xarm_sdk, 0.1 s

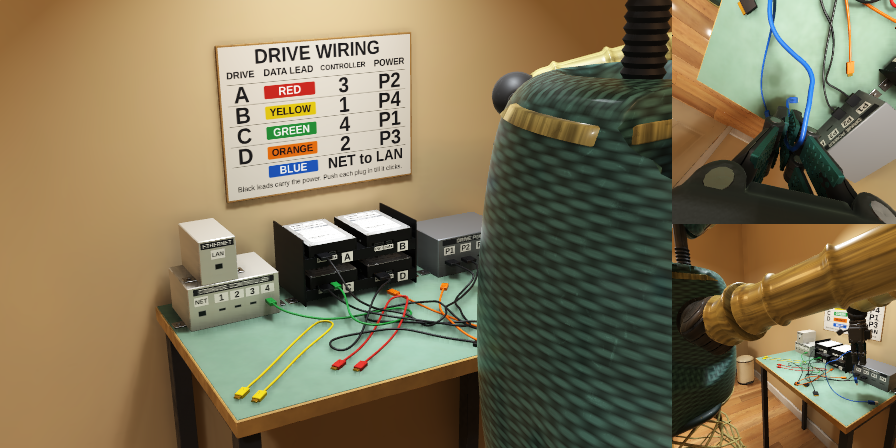R 597 -376 161, 3 -13 -99, 98 21 0, 3. Base. Camera -493 692 619, 82 -49 -30, -52 -85 -3
arm.set_servo_cartesian([597.3, -376.3, 160.6, 180.0, 7.9, 102.4])
arm.set_gripper_position(22)
base.move(0.0, 0.0, 0.0)

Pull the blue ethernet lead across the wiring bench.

arm.set_servo_cartesian([597.2, -376.1, 160.9, 179.9, 7.9, 102.6])
arm.set_gripper_position(0)
base.move(-0.1, 0.0, 0.0)
